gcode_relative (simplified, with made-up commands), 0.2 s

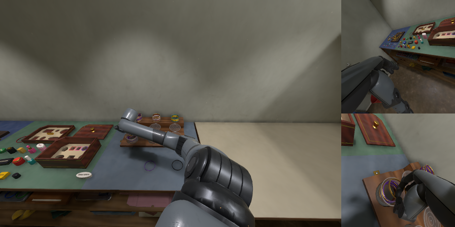R 618 -458 78, -16 0 -99, 85 -51 -13, 0, tips 17 39 107, 24 52 109, 6 45 64, -14 43 57. L 537 274 382, 0 0 -100, -100 0 0, 96, tips 17 13 122, 29 -106 123, 6 -107 125, -18 -107 121. Base. Head -60 33. Camera 95 -77 642, 42 -73 -55, -87 -50 0

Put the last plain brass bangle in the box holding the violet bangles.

T1 G91 G1 X1.2 Y-0.7 Z-3.3 A-3.2 B-0.8 C0.2 S0.0
